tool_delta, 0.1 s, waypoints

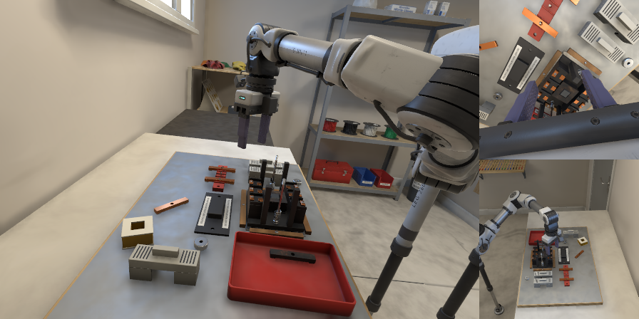R 52 185 585, -1 100 0, 69 1 73, 66. Base. Camera 364, 4 38 93, 99 -10 0

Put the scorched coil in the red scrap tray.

R429495511499500453500 B500500500
